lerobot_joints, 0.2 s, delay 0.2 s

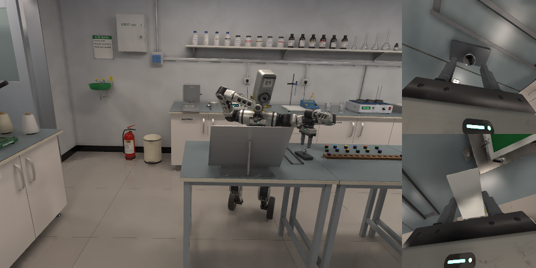R joints 135 9 -106 108 -48 72 74, 301 29 86, 0 0 -100, 20 -98 0, 59. L joints 130 74 -111 109 106 -103 -22, 373 358 87, 1 0 -100, -83 -55 0, 55. Torso joints 229. Base. Camera 2043 230 605, -90 -32 -29, -35 94 3
{"right_j1.pos": 134.9, "right_j2.pos": 8.8, "right_j3.pos": -106.1, "right_j4.pos": 107.5, "right_j5.pos": -48.0, "right_j6.pos": 72.5, "right_j7.pos": 73.9, "right_grip.pos": 54, "left_j1.pos": 130.2, "left_j2.pos": 73.6, "left_j3.pos": -110.8, "left_j4.pos": 108.6, "left_j5.pos": 106.1, "left_j6.pos": -103.1, "left_j7.pos": -21.6, "left_grip.pos": 50, "t1.pos": 228.8, "forward.pos": 0.0, "left.pos": 0.0, "turn_left.pos": 0.0}

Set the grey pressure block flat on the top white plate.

{"right_j1.pos": 138.8, "right_j2.pos": 12.8, "right_j3.pos": -116.9, "right_j4.pos": 102.7, "right_j5.pos": -44.2, "right_j6.pos": 72.2, "right_j7.pos": 96.7, "right_grip.pos": 46, "left_j1.pos": 130.2, "left_j2.pos": 73.6, "left_j3.pos": -110.8, "left_j4.pos": 108.6, "left_j5.pos": 106.1, "left_j6.pos": -103.1, "left_j7.pos": -21.6, "left_grip.pos": 50, "t1.pos": 228.8, "forward.pos": -0.2, "left.pos": 0.0, "turn_left.pos": 0.0}
